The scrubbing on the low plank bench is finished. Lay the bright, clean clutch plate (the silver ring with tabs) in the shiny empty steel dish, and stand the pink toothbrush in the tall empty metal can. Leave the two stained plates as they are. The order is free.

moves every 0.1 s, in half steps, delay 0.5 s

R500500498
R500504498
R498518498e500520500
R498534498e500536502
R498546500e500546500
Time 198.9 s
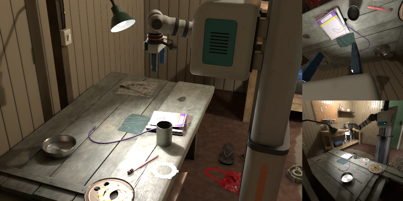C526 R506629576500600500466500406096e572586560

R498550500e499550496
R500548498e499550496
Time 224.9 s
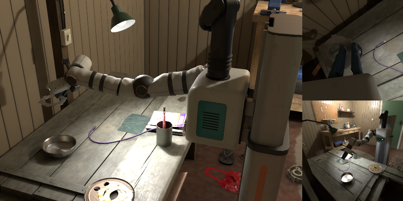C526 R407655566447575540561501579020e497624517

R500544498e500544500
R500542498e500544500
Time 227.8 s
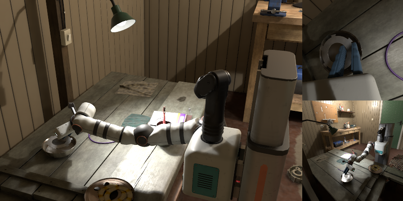C526 R407704566447575540561501579020e496673517

R500516498
R500510498
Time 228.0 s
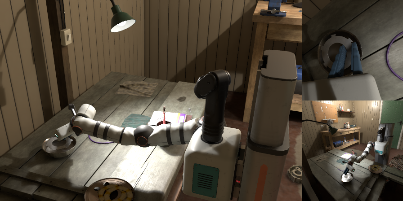C526 R407707565447575539560501580020e497674517

R502506498
hold
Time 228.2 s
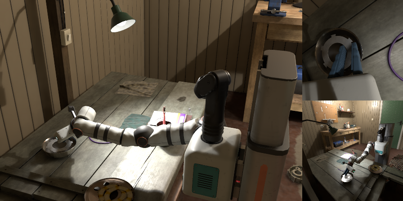C526 R406710565447575539561501580020e497673517

hold
hold
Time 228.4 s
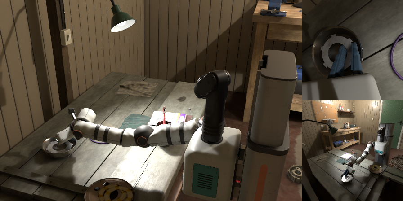C526 R406711565447575539560501580020e497674517

R500498498500500498512
hold
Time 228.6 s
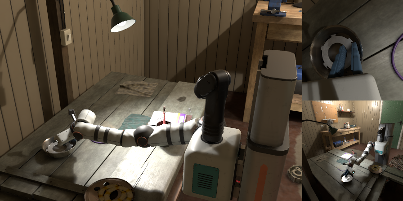C526 R406712565447575539560501580020e497674517

hold
hold
R502496498
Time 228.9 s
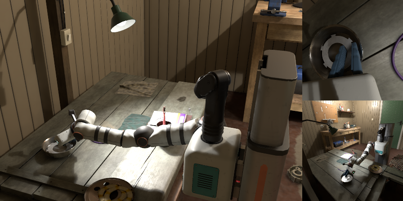C526 R406713565447576539560501580020e497674517

R502488498
R505474497500500500507
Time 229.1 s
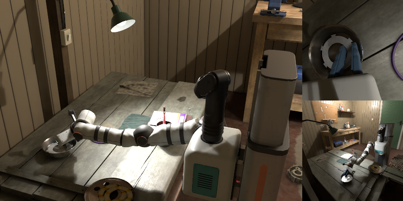C526 R406712565448576539560501580027e496673517

R507456493
R512440490500500500523
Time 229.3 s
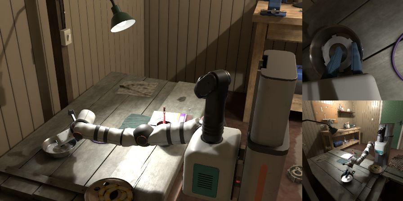C526 R406712565448576539560501580032e496673517

R519428485
R523422482502500500532
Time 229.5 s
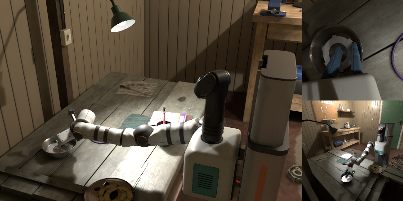C526 R406711565448576539560501580032e497673517

R523420482
R521430485500502498518
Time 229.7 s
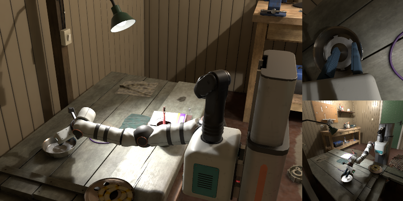C526 R407707565448576539560501580039e497674517

R514450488
R509472493
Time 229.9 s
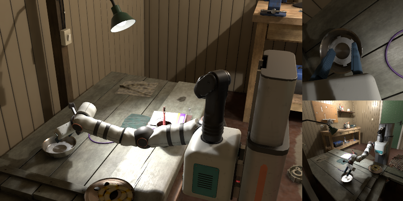C526 R410697563447576539560501580067e497675516

R505488497500500500500
hold
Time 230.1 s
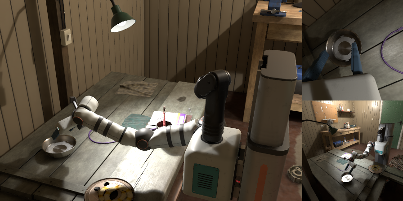C526 R411691561447575539560501580086e497675514

hold
hold
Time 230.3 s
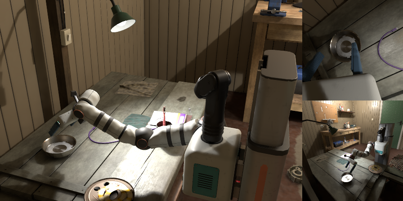C526 R413684560447576539560501580095e496674514

hold
hold
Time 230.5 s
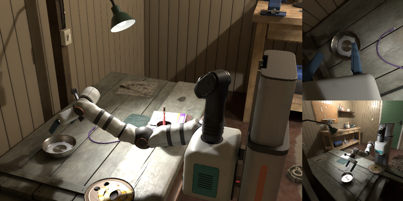C526 R413684560447576539560501580095e496673514

hold
hold
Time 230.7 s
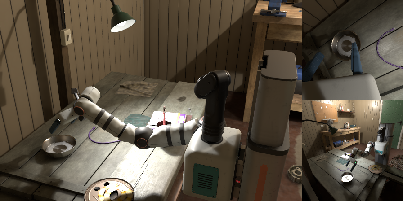C526 R413684560447576539560501580095e496673514

hold
hold
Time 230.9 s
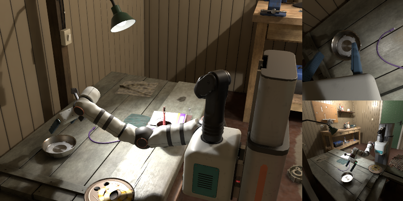C526 R413684560447576539560501580095e496673514

hold
hold
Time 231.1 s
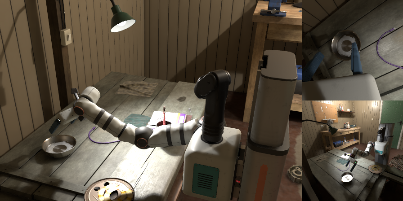C526 R413684560447576539560501580095e496673514

hold
hold
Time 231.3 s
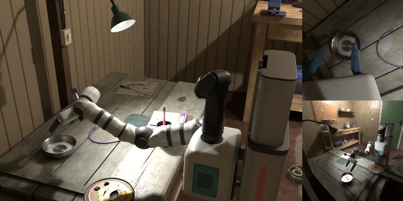C526 R413684560447576539560501580095e496673514

done
